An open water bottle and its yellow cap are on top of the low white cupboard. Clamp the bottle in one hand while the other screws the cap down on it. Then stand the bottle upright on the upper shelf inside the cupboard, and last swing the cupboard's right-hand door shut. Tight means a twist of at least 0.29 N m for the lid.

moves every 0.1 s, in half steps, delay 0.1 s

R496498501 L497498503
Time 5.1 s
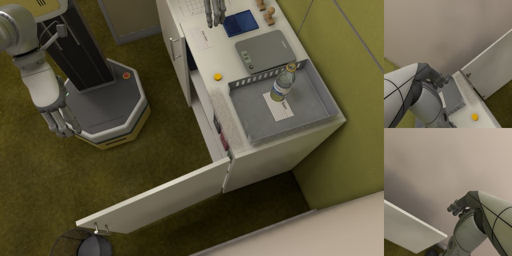C569 R410670328500600500532500405104t509490633i525612635m507613635r489613631e315626337 L500682421500600500468500595104t509510633i525388635m506387635r489387631e477679517

L501508499500498500500t501496501i500504501m500504500r500504500
L506524495500492500500t501493501i500507501m500507500r500507500
L513550488500484500500t502490500i500510500m500510500r500510500
L520574481499478499500t502490500i500510500m500511500r500511500
L523594478499474499500t502490500i500510500m500511500r500511500
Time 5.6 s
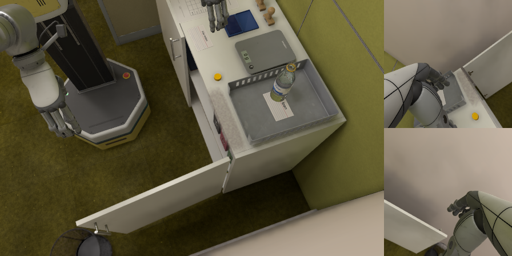C569 R410670328500600500532500405104t509490633i525612635m507613635r489613631e315626337 L502690419499600500460500592088t510501634i525397636m506396635r489395631e476680518

L522604477499472499500t502490500i500510500m500511500r500511500
L521606478499470499500t502490500i500510500m500511500r500511500
R497498503 L518608481499468499500t502490500i500510500m500511500r500511500
L516610482499468499500t501497500i500504500m500505500r500505500
L513612485500468497500t501497500i500504500m500505500r500504500
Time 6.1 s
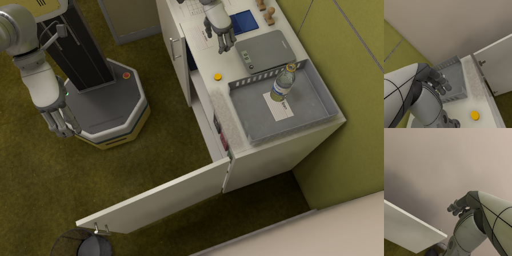C569 R410670328500600500532500405104t509490633i525612635m507613635r489613631e315626337 L508718413499600500438499578057t513486634i525413636m506413635r489413631e474690517

L510608488500470497500t500497500i500503500r500502500
L506604489499470499500
L503588492499474499500t500492499i500505499m500502499
L502564496500482500500t500499500i500501500m501500500
L499536499500490500500m500499500
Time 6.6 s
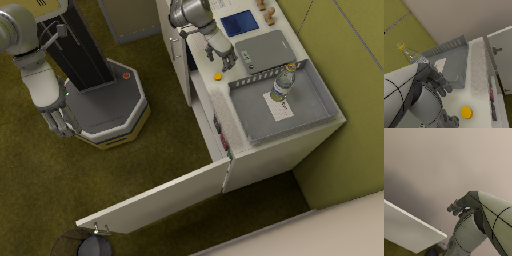C569 R410670328500600500532500405104t509490633i525612635m507613635r489613631e315626337 L511744410500600500420500560047t514480634i525418635m506417635r489415631e469706511

hold
Lt500501500
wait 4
L497496503
hold
hold
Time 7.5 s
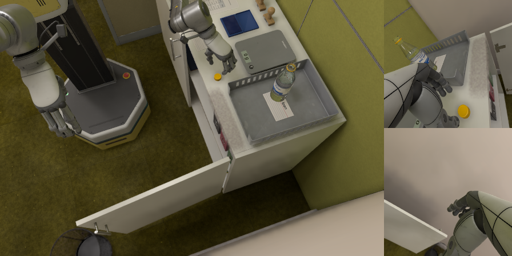C569 R410670328500600500532500405104t509490633i525612635m507613635r489613631e315626337 L511747410500600500418500558050t513482634i525417636m506416635r489415631e468710510

Li500502499
L497510500t500497500i500503499m500503500r500503500
L497526500t500495500i500504500m500501500
L497544497t500499500i500501500r500501500
L497554497t500499500m500501500r500501500
L496550498m500502500
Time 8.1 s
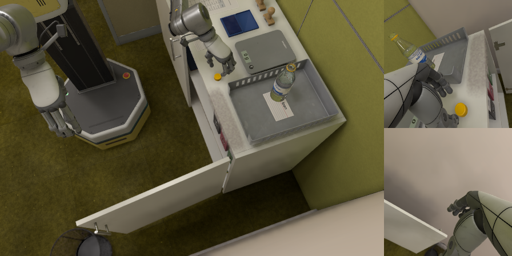C569 R410670328500600500532500405104t509490633i525612635m507613635r489613631e315626337 L511752409500600500418499558044t514479634i525420635m506417635r489418631e466712509

L497538500
L497528500
L497522500
L499512501
L497504503
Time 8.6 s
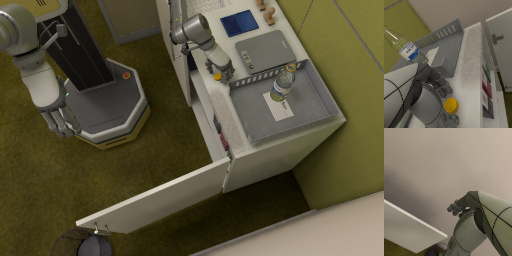C569 R410670328500600500532500405104t509490633i525612635m507613635r489613631e315626337 L511763409500600500418499558044t514479634i525420635m506419635r489418631e463718508

hold
hold
L499502501
L499504501
hold
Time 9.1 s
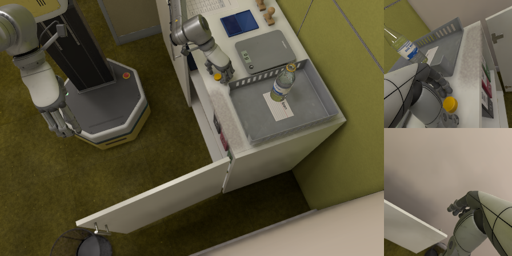C569 R410670328500600500532500405104t509490633i525612635m507613635r489613631e315626337 L511764409500600500418500558044t514479634i525420635m506419635r489418631e462718508

L499502501
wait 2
L499500501t500497500i500502500m500502500r500503500
L499498501t500492499i500503500r500506500
Lt501484497i499508499m500504499
L499496501t502479495i499511498m500506499r500504500
L499482501t501483496i499511498m500506499r500503500
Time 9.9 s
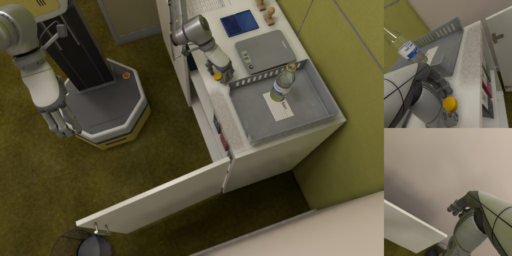C569 R410670328500600500532500405104t509490633i525612635m507613635r489613631e315626338 L511764409500600500418500558034t515472633i525423635m506422635r489423631e462718508

L500462500499498499500t500491498m500505499r500504500
L509438497499494499500t499494499i500506499m500505499r500504500e526472492
L521418494500490500500t499493499i500506499m500505499r500503500
L537410487500482500500t500491498i500506499r500502500
L550410480500476500500t500491498
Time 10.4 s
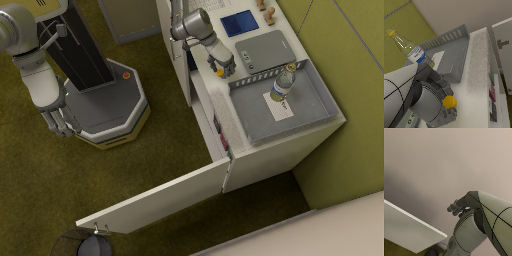C569 R410670328500600500532500405104t509490633i525612635m507613635r489613631e315626337 L513753408500600500416500555025t516467633i525427634m506425635r489429631e467713507

L560412477501472499500t500489497i499506499m500505499r500502500
L563414477501470499500t500489497
L563416477500470500500t500488497i499507499
L563416477500470500500t501487496i499508498
L564416478501470499500t501486496m500506499
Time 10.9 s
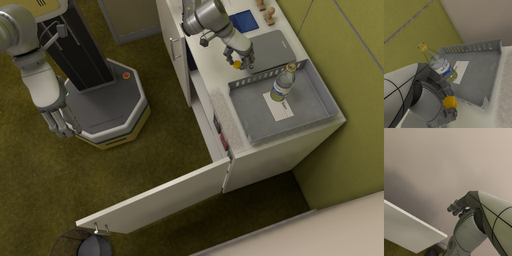C569 R410670328500600500532500405104t509490633i525612635m507613635r489613631e315626337 L529731402499600500405500532024t516467633i525428635m506425635r489431631e478705493

L563416477501470499500t501484495i499509497e538448426
L563416477500470497500t501483495i499510497m500507498
L566418477500470497500t501485496i499508498
L572428474499470499500t501483495i499509498
L579440470499468499500t501483495
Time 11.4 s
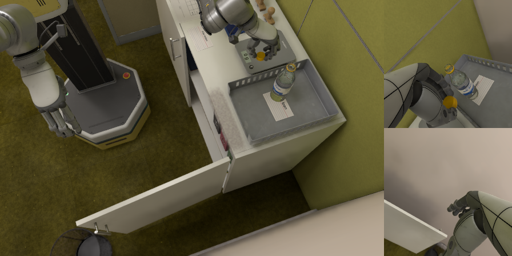C569 R410670328500600500532500405104t509490633i525612635m507613635r489613631e315626337 L547710396499600500400499505024t516467633i525428635m506426635r489431631e487692473

L583458469500470497500t501482494i499511497m500508497r500502500
L580474469500472497500t501482494
L563488477500480497500t501482494m500508498
L540496484500488497500t501482494
L519498494502494496500t501482494
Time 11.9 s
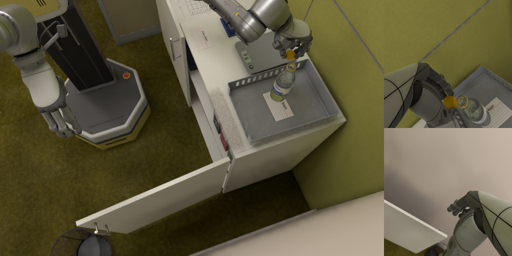C569 R410670328500600500532500405104t509490633i525612635m507613635r489613631e315626337 L567700388498600500402498480023t516467633i525428635m506426635r489433631e490680449

Lt501482494
Lt501482494
L496500501499500499500t501482494
L497500500499500499500t501482494
L497500500t501482494m500509497
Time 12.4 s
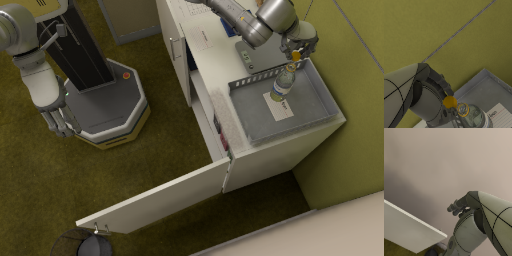C569 R410670328500600500532500405104t509490633i525612635m507613635r489613631e315626337 L570700387500600500403500477023t516467633i525428635m506426636r489433631e489679445

L496510498t501482494
L494522497t502482494
L496532496t502482494
L497534494t502482494
L497530497t502482494
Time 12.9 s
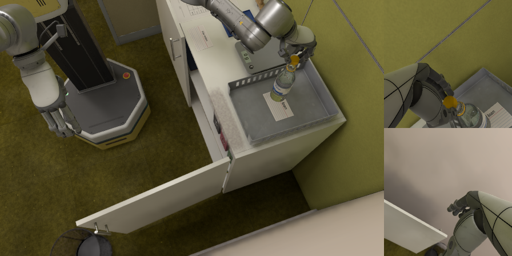C569 R410670328500600500532500405104t509490633i525612635m507613635r489613631e315626337 L570705386500600500403500477023t516467633i525428635m506426636r489433631e489681445

L496522501t502482494
L496516501t502482494
L496514501t502482494
Lt502482494m500508498
L497506503t502482494
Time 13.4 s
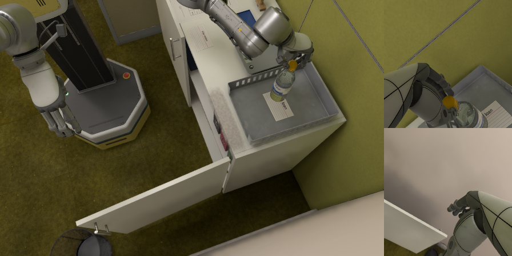C569 R410670328500600500532500405104t509490633i525612635m507613635r489613631e315626337 L570711385500600500403500477023t516467633i525428635m506426635r489433631e488684445

Lt502482494
Lt502482494
Lt501486496i498508498m500506498
Lt500495499i499503500m500502500
Lt500501500i500499500m500499500
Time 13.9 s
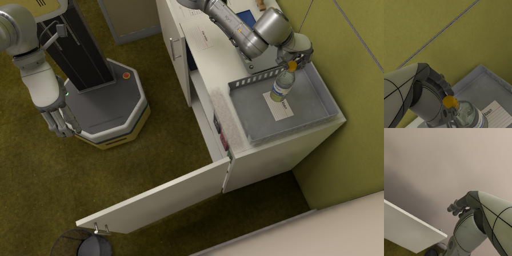C569 R410670328500600500532500405104t509490633i525612635m507613635r489613631e315626337 L570711385500600500403500477023t516467633i525429635m506426635r489433631e488684445

Lr500499500
Lt500501500i500499500m500499500r500498500
Li500499500m500499500
Lt500502500i500497500m500497500r500496500
Lt499509500i500493500m500493500r500491500
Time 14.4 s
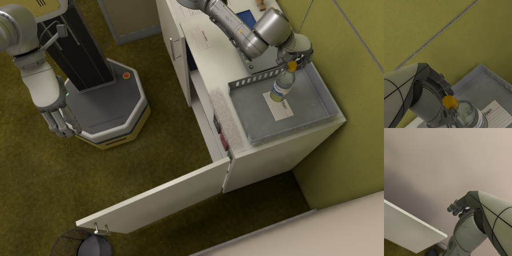C569 R410670328500600500532500405104t509490633i525612635m507613635r489613631e315626337 L570712385500600500403500477027t515469633i525427635m506424636r489431631e488685445

Lt498511500m500495500r500488500
Lt499508500
Lm500501499
Lm500501500
L497494503t500502501i500498500m500499500r500498500
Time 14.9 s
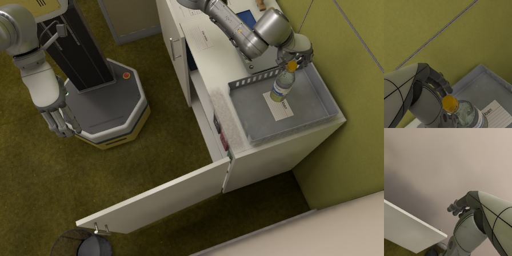C569 R410670328500600500532500405104t509490633i525612635m507613635r489613631e315626337 L570712385500600500403500477043t514479633i525420635m506419635r489419631e488685445

L497480503t499505500i500494500m500495500r500495500
L494466505497500500500t500502500i500498500m500498500r500498500
L488462525489498497500t499504500i500496500m500496500r500496500e507496540
L481470547478498494500t499506500i500494500m500494500r500494500
L478484567468498492500t498509500i500491500m500491500r500491500
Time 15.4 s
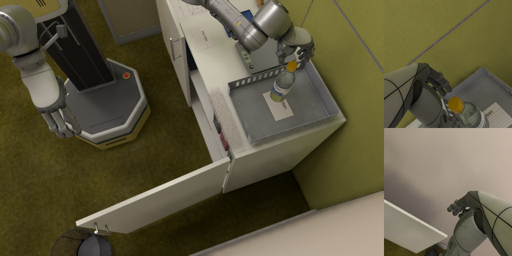C569 R410670327500600500532500405104t509490633i525612635m507613635r489613631e315626337 L569706388502600495403501476052t513483634i525415635m506415635r489415631e489683449

L476498574464496490500t498511500i500489500m500489500r500489500
L475506576464496490500t498511500i500489500m500489500r500489500
L474512571462496492500t498511500i500489500m500489500r500489500
L478518559462496492500t498511500i500489500m500489500r500489500
L483526546464496490500
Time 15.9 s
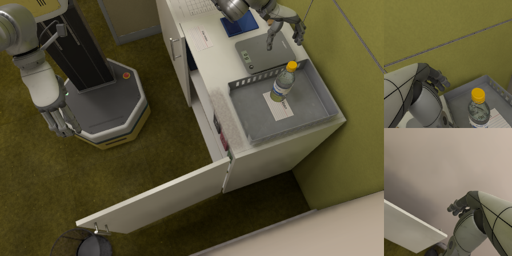C569 R410670328500600500532500405104t509490633i525612635m507613635r489613631e315626337 L564707405511592464404501473085t510500634i525398635m506398635r489398632e485696479

L491538525464496490500
L497550506464494490500
L502558487465494492500
L503558480468496492500e455566487
L502546482473498492500e465550486
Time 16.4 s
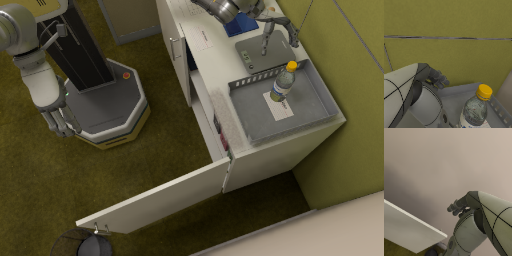C569 R410670328500600500532500405104t509490633i525612635m507613635r489613631e315626337 L564718406520575437405500469097t509505634i525392635m507392635r489392632e472716488

L500530489483498494500
L499512496490498495500
hold
hold
L502508490
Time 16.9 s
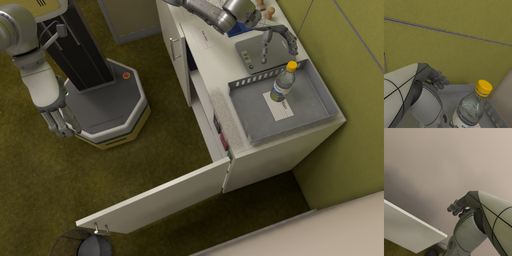C569 R410670328500600500532500405104t509490633i525612635m507613635r489613631e315626337 L565723404524567430405500468097t509505634i525392635m507392635r489392632e466724486

L507520475t500499500i499502500m500502500r500501500
L511534459t501496500i499506500m500505500r500504500
L516542450500500500500
L516546447t501496500i500504500m500505500r500504500
L514546448t500499500i500501500m500501500r500504500
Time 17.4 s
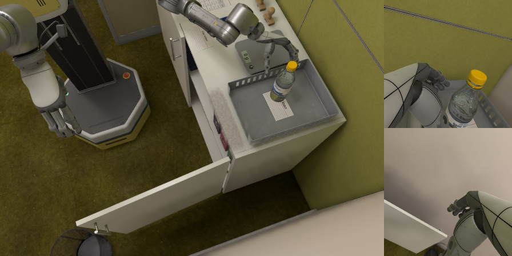C569 R410670328500600500532500405104t509490633i525612635m507613635r489613631e315626337 L568732394523567430405500468088t510502634i524398635m506397635r489396631e467726478

L511538457t500495501i500504501m500502500r500503500
L507526469t500500499i500501500r500501500e503498462
L502512485t500499500i500501500m500501500e503498480
Lt500492500i500505500m500503500
L497498503t500499500i500499500m500501500
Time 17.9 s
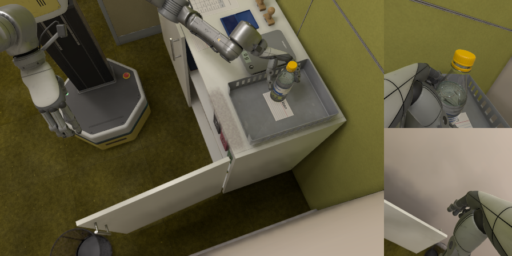C569 R410670328500600500532500405104t509490633i525612635m507613635r489613631e315626337 L571740386524567430405500468083t510499634i524400636m506399635r489398631e467726468

Lm500499500
Lt500502500i501500500m500502500r500501500
Lt501497500i500504500m500505500r500505500
Li500504500m500505500
Li500504500m500505500r500505500
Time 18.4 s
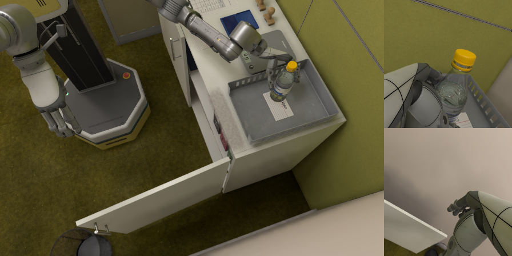C569 R410670328500600500532500405104t509490633i525612635m507613635r489613631e315626337 L571740386524567430405500468076t511495634i525403636m506403635r489401631e467727468

Lt501497500i500504500m500505500r500505500
Lt501496500i500504500m500505500r500505500
Li500504500m500505500r500505500
Lt501496500i500504500m500505500r500505500
Lt501496500i500504500m500499500r500505500
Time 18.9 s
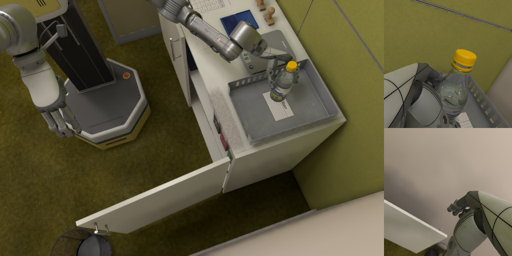C569 R410670328500600500532500405104t509490633i525612635m507613635r489613631e315626337 L571740386524567430405500468065t512490634i525409636m506409635r489409631e467727468

Lt501496500i500504500m500499500r500505500
Lt501496500i500505500r500505500
Lt501496500i500505500r500505500
Lt500499500i500500499r499500500
Lt500491499i500504499m500503499r500501500
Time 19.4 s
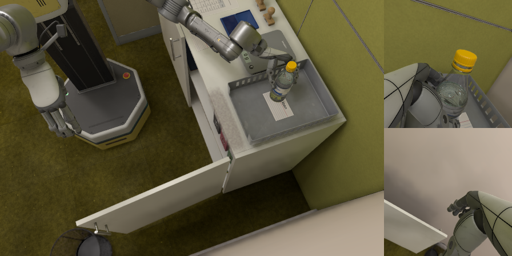C569 R410670328500600500532500405104t509490633i525612635m507613635r489613631e315626337 L571740386524567430405500468059t512487634i525414636m506409635r489415632e467727468

Lt501483498i499508499m500505499r500502499
Lt501477497i499512499m500507499r500503499
Rt500501500i500499500m500498500r500498500 L499494501t501479497r500504499
Rt501505501i500495501m500495500r500495500 L499478501t501478496i499513498m500508499
R496500504t501508501i500492501m500492500r500492500 L499456501t501479496i499513498
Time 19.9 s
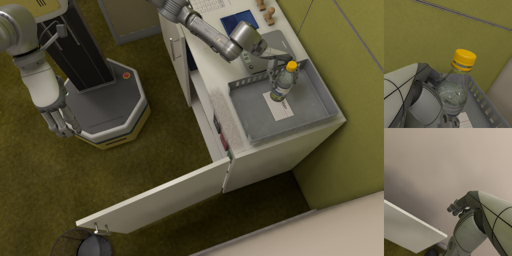C569 R410670328500600500532500405104t509491633i525611635m507612635r489612631e315626337 L571740386524567430405500468054t513484634i525415635m506412635r489415631e467727468

R494500508t502510500i500490500m500490500r500490500 L496424501t501479496i499514498
R491500511500498500500t502510500i500490500m500489500r500489500 L491398503t501479496r500503500
R490500512t502509500i500491499m500489500r500489500 L479388501500506500500t501479496e529462508
R490504512500498500500t502509500i500491500m500489500r500489500 L459402494500512500500t500479496r500503500e525466518
R491506514499496499500t502510500i500490500m500489500r500489500 L431440488500522500500t500479496e506488530
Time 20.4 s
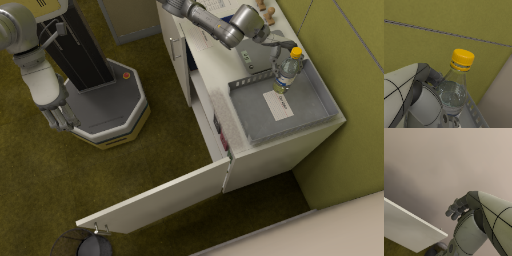C569 R409670330500600500533500406074t511505634i525596635m506596635r489596631e314626337 L568719385522567429405500470052t513483634i524416635m506413635r489416631e471721469

R491506517t502511500i500489500m500490500r500490500 L406478484500528500500t500479496r500504500e489510541
R489506518500496500500t501504500i500496500m500495500r500495500 L392502481500534500500t500479496e479520545
R488508519500496500500t500503500i500496500m500496500r500497500 L388508479500534500500t500479496e479518542
R488510522500494500500t500499500i500499500m500499500 L388508479500536500500t500479496i500512498e480516540
R488512522t500507499i500494499m500497499 L389508481499536501500t500479496e483512538
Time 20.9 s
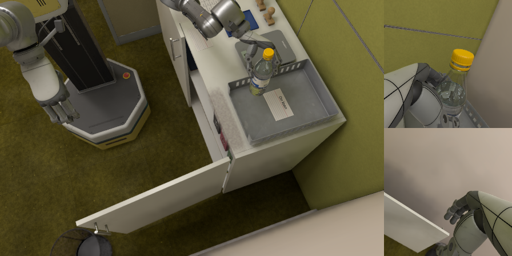C569 R407673334500600499537499407053t513515634i525585636m506585635r489585631e313627336 L543716380504567426400500495052t513483634i524417635m506413635r488416631e469723480

R488514522501494499500t500501500i500499500m500499500 L390510479499536501500t500478496e485510533
R488514522500494500500t500502500i500499500 L390510479500534500500t500478496e486506529
R488516522500494500500i500502500 L389510478501534501500t499478496e488504525
R488516522500494500500 L389510478499534501500t499478496e489504521
R488520522500494500500 L389512478499534501500t499478496
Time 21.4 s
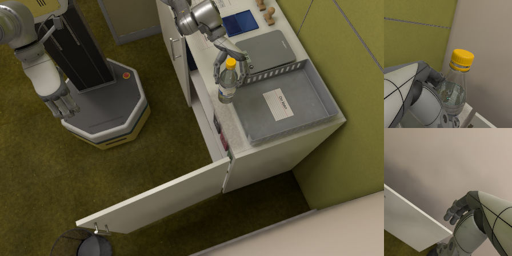C569 R405677339500600499541499409049t513518634i525583635m506583635r489585631e311629335 L514719374482567428403500525052t513483634i525417635m506413635r489416631e464726489

R489520521500494500500 L389512478499534501500t499478496
R491520519503494500500 L388512476501534501500t499478496
R491520517503494500500 L390512476500534500500t499478496r501504499
R491522517500494500500 L389514475500534500500t499478496
R491524517500494500500 L390516476499534501500t499478496
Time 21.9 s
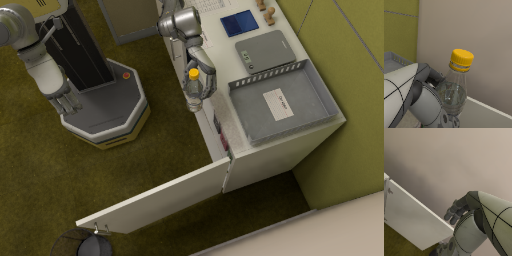C569 R403683344500600500546500411049t513518634i525584635m506583635r489585631e310632334 L486723368462567437415500552052t513484634i525417635m506413635r489417631e462727492

R492524515500494500500 L390516476499532501500t499478496
R494524514500494500500 L389516475499532501500t499478496
R495522513500494500500 L389516475500532500500t499478496
R494522511500494500500 L391518474500532500500t499478496
R495522510 L391518474500532503500t499478496
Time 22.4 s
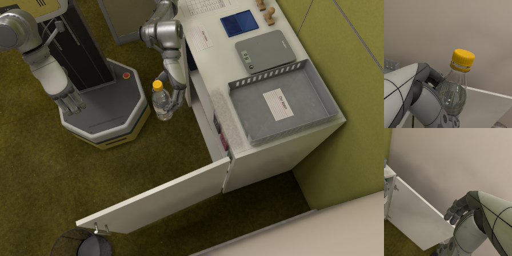C569 R402690347500600500551500414049t513518634i525584635m506583635r489585631e309635333 L457728362446568450432500574052t513484634i525417635m506413635r489417631e460730489

R496522507500496500500 L389518475500532503500t499478496
R496520507500496500500 L389518475500530500500t499478496
R496516507500496500500 L391518474500530500500t499478496
R497512506500496497500 L391518474500532500500t499478496
R497512506 L391518474499532501500t498478496
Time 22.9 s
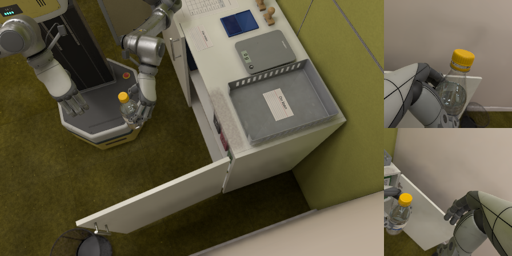C569 R402695349499600500554500416049t513518634i525584635m506583635r489585631e309638333 L428734356434567467455500589052t513484634i525417635m506413635r489417631e459734479

R496510504500498500500 L392518475499530501500t498478496
R498508504 L399516477500526500500t498478496
R498504504500498500500 L420512482500522500500t498478496
R497502503 L447506487500516500500t498478496
L473502495t498478496
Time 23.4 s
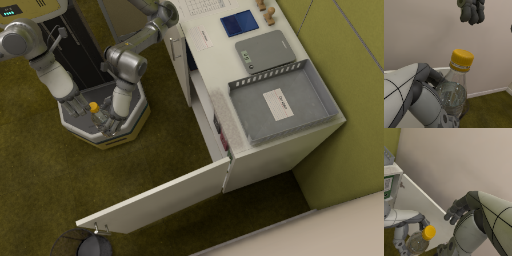C569 R402698349500600500556500417049t513518634i525584635m506583635r489585631e309640333 L404739350428567483477500597052t513484634i525417635m507413635r489417631e456737465

R497500503 Lt498478496
Lt498478496
Lt498478496
Lt498478496
Lt498478496
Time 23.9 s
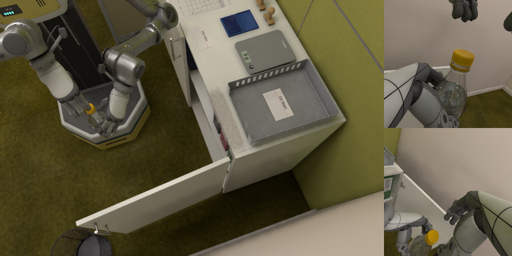C569 R402698349500600500556500417049t513518634i525584635m506583635r489585631e309640332 L402739350427567485479500598052t513484634i525417635m507413635r489417631e455737463

R494496503 Lt498478496
Lt498478496
Lt498478496
Lt498478496
Lt498478496
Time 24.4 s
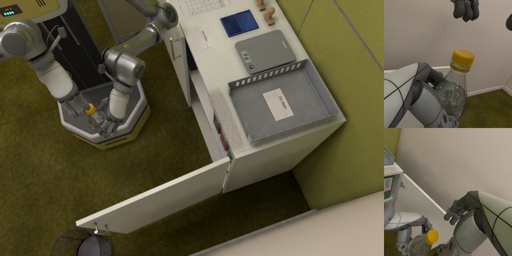C569 R402698349500600500556500417049t513518634i525584635m506583635r489585631e309640332 L402739350427567485479500598052t513484634i525417635m507413635r489417631e455737463

Lt498478496
R497506503r500498500 Lt498478496
R500522503499500501500t500506500i500497500m500498500 Lt498478496
R503538503500500503500t500501500i500499500r500499500 Lt498478496
R506548503500500503500t500503500i500499500r500499500 Lt498478496
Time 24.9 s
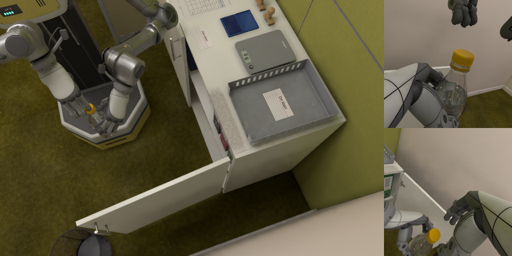C569 R402701349499600500556500417046t514520634i525583635m506582635r489583631e309641332 L402739350427567485479500598052t513484634i525417635m507413635r489417631e455737463

R504548502500500503500t500499500i500499500 Lt498478496
R500542503 Lt498478496
R497526503 Lt498478496
R497510503 Lt498478496
Lt498478496
